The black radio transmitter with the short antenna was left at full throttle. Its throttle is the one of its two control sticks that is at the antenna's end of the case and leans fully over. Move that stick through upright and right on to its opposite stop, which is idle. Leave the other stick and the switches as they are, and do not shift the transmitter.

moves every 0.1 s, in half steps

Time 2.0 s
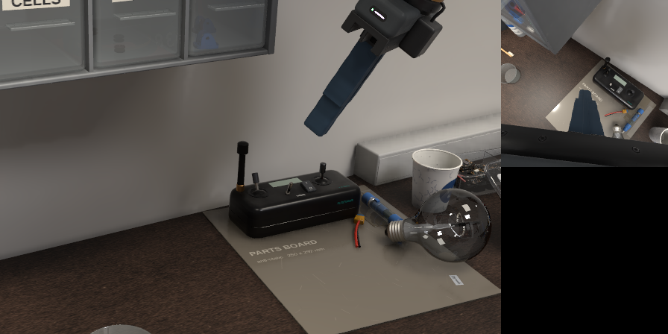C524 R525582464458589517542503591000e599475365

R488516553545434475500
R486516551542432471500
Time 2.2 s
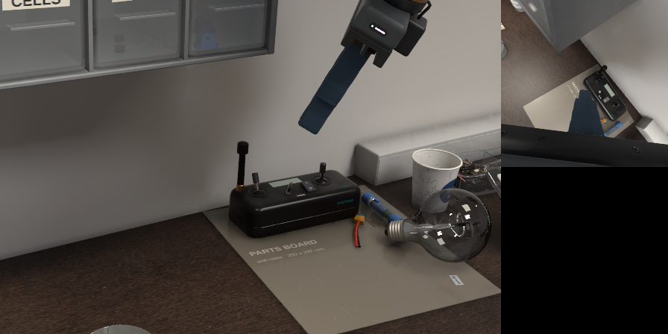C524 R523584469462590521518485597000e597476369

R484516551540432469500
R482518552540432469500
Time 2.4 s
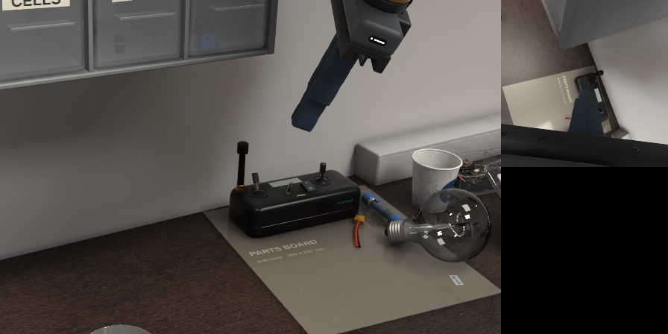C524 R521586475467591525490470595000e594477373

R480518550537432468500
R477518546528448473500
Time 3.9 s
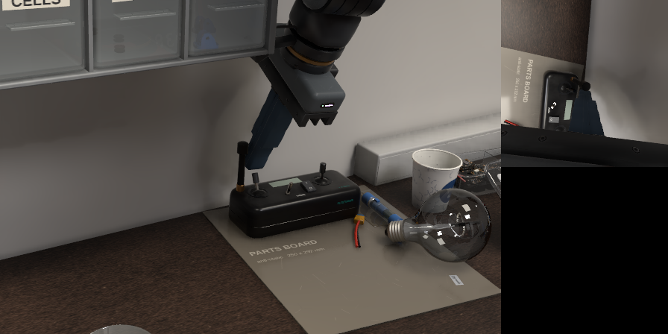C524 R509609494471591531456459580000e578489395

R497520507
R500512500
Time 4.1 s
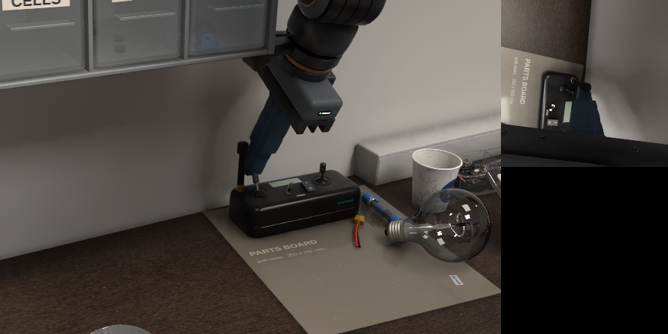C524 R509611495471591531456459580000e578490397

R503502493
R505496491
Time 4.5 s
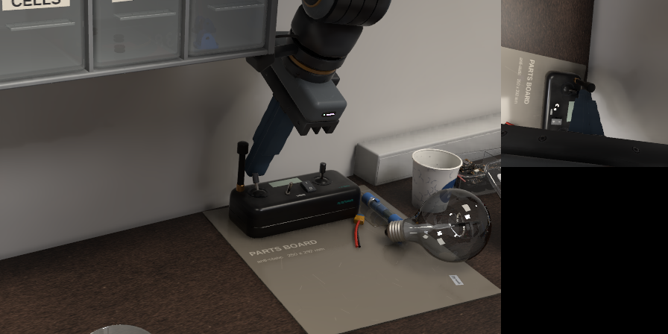C524 R510610493471590531456458580000e578489395

R509490482
R509492482
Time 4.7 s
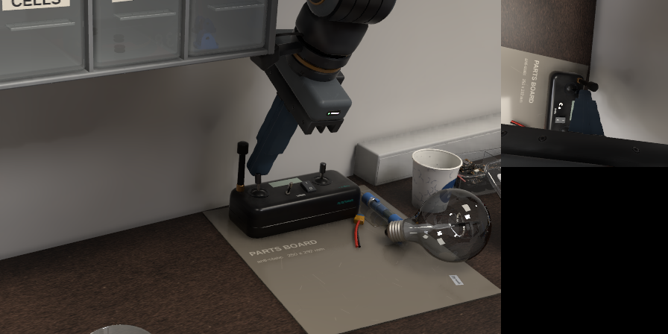C524 R511608491471590531456458580000e579488394

R509496482
R509498482
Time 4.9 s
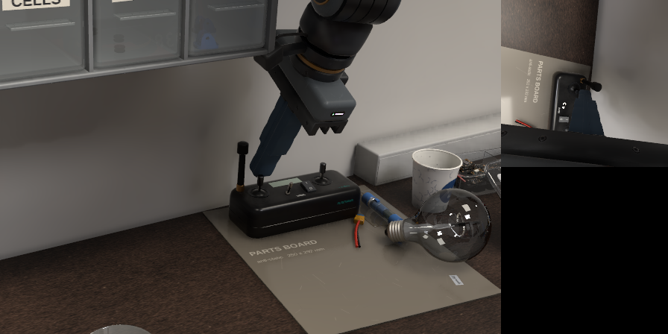C524 R512608489471590531456458580000e580487392

R510500484
R506502489
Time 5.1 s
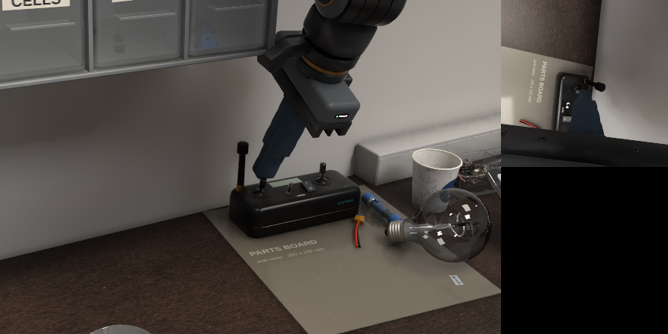C524 R513608487471590531456458580000e581486391

R503502493
hold
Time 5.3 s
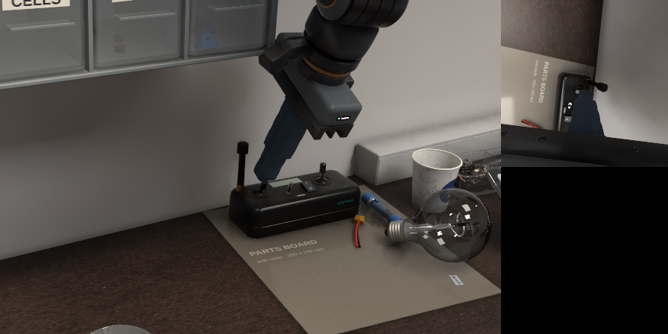C524 R513608487471590531456458580000e581486390

hold
R500500500
R500496502
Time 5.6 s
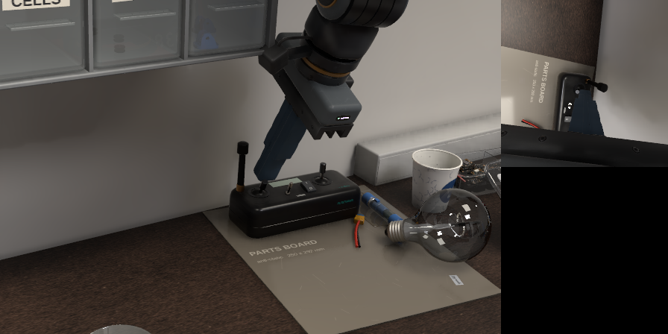C524 R513608487471590531456458580000e581486390

R497486507
R499466504
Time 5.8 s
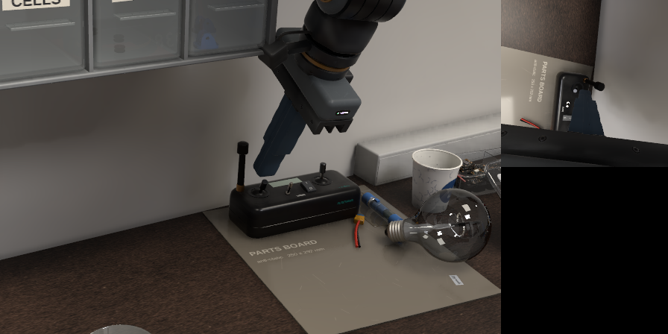C524 R513606488471590531456458580000e581486390

R505444495
R517428481500500500540
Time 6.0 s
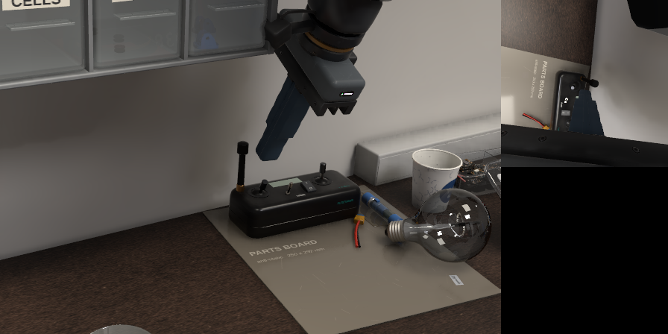C524 R514599487471590531456458580000e583484388

R527426467500500500540
R530432461500500500540
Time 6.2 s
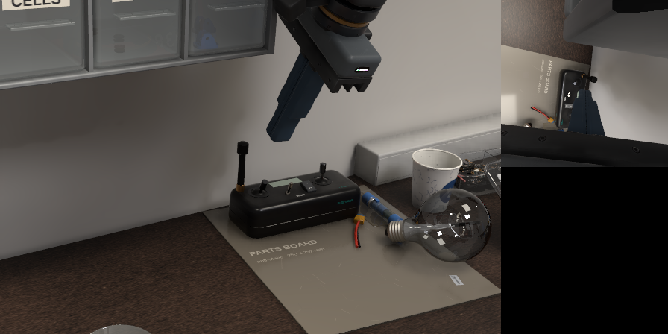C524 R517592483471590531456458579011e587481382

R528442461500500500540
R522460472498500498540
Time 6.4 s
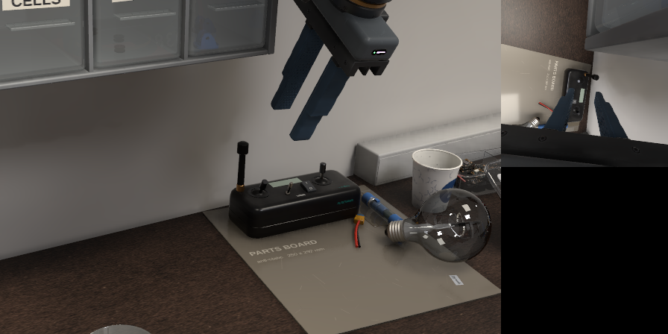C524 R520586479470590532456458579051e591478376

R512482486498500498540
R502498498500500500540
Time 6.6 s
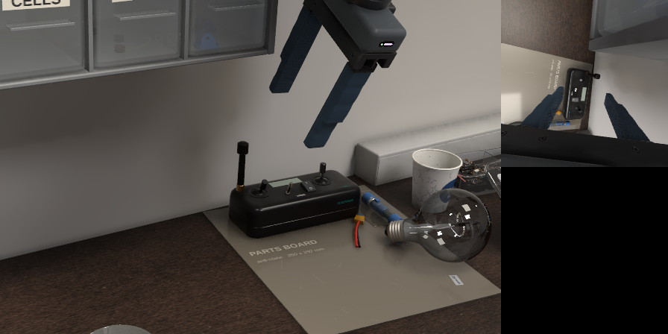C524 R521585478471591531456459580090e592478374

R500500500500500500540
R500500500500500500528
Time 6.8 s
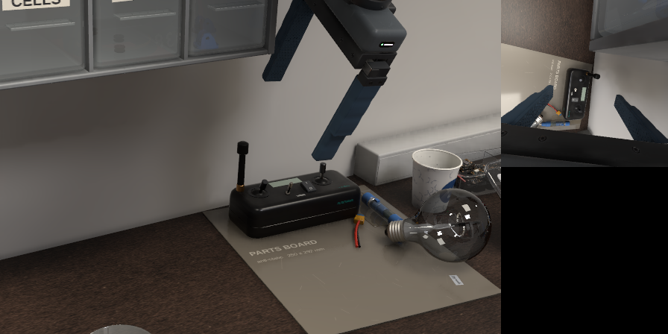C524 R521585478471590531456458580128e592478373

hold
hold
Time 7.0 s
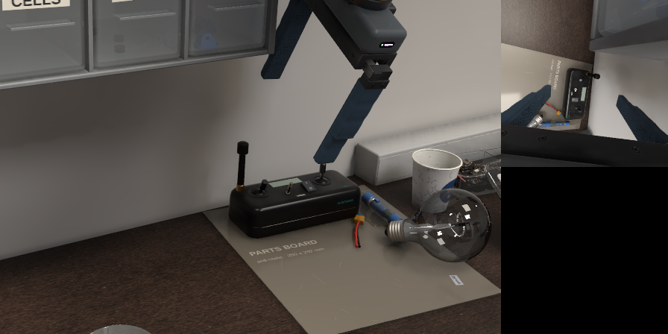C524 R521585478471590531456458580128e592477373

hold
hold
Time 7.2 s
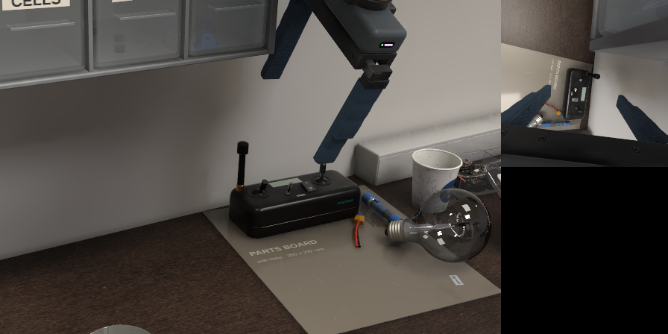C524 R521585478471590531456458580128e592477373

hold
hold
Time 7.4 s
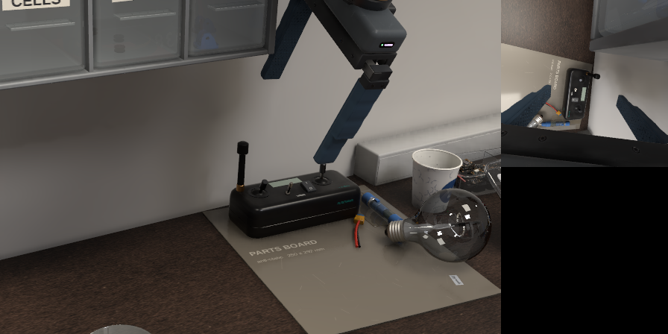C524 R521585478471590531456458580128e592478373

hold
hold
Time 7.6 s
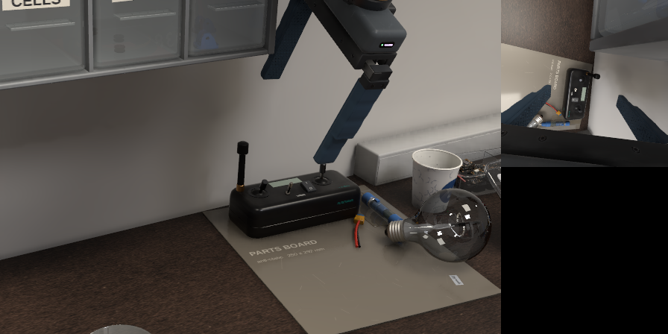C524 R521585478471590531456458580128e592478373

done
